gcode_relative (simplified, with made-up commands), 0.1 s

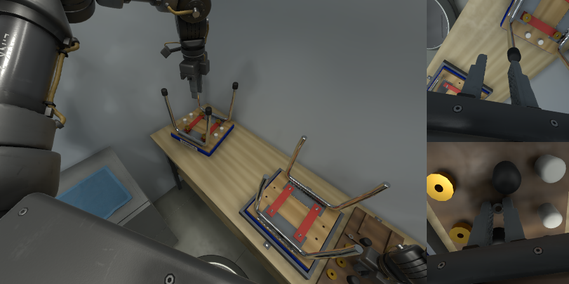R 324 -439 26, 0 0 -100, -47 -89 0, 14. L 601 250 410, 0 -1 -100, 100 -2 0, 29. Base. Camera 123 25 753, 61 21 -76, 32 -95 0

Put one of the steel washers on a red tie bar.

T1 G91 G1 X-0.6 Y1.9 Z9.0 A0.0 B0.0 C0.0 S12.3
